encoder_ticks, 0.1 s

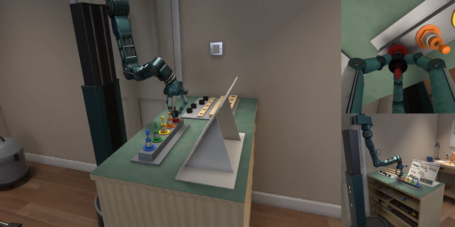R joints 30 9 99 34 -86 124, 440 -137 948, -1 0 -100, -86 -50 1, 28, tips 0 -22 151, 19 11 152, -19 11 152. Torso joints 831. Base. Camera 905 -1141 1332, -41 85 -33, 91 42 -7
2387,2151,3171,2431,1065,3463,28,0,-22,151,19,11,152,-19,11,152,831,0,0,2048

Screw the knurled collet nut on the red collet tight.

2341,2105,3232,2261,1208,3775,13,0,-6,144,-3,-1,139,4,-2,139,831,0,0,2048
